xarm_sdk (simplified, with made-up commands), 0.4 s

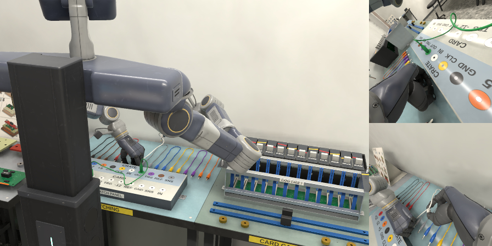R 518 -31 133, -42 64 -64, 89 43 -16, 0, tips 9 37 123, 17 55 126, 7 45 63, -10 43 56, -22 42 51. L 415 65 -5, 0 0 -100, 21 98 0, 0, tips 18 -38 105, 19 -51 107, 6 -44 67, -10 -41 60, -21 -40 54. Base. Camera -829 -551 787, 88 28 -39, 31 -95 1
right.set_servo_cartesian([517.7, -30.7, 133.2, -165.9, -48.7, 104.9])
right.set_gripper_position(0)
right.move_thumb(8.7, 37.3, 123.3)
right.move_index(17.2, 54.8, 125.9)
right.move_middle(6.5, 45.1, 62.7)
right.move_ring(-10.2, 43.0, 55.8)
right.move_little(-21.9, 41.7, 51.0)
left.set_servo_cartesian([415.2, 64.9, -4.9, -179.9, -0.1, 167.9])
left.set_gripper_position(0)
left.move_thumb(17.8, -37.5, 105.5)
left.move_index(19.3, -51.4, 106.7)
left.move_middle(6.3, -44.0, 67.0)
left.move_ring(-9.8, -41.0, 59.6)
left.move_little(-21.2, -40.3, 54.0)
base.move(0.0, 0.0, 0.0)

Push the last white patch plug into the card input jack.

right.set_servo_cartesian([517.8, -30.6, 133.2, -165.9, -48.7, 104.9])
right.move_thumb(18.0, 65.3, 110.8)
right.move_index(21.8, 25.1, 109.9)
right.move_middle(6.5, 45.1, 63.4)
right.move_ring(-10.7, 42.6, 56.2)
right.move_little(-21.4, 41.2, 51.1)
left.set_servo_cartesian([416.4, 67.1, 33.1, -179.8, 0.6, 167.5])
left.move_thumb(17.6, -41.0, 104.4)
left.move_index(19.3, -49.3, 105.9)
left.move_middle(6.3, -44.3, 67.2)
left.move_ring(-10.0, -41.2, 59.4)
left.move_little(-20.7, -40.3, 54.1)
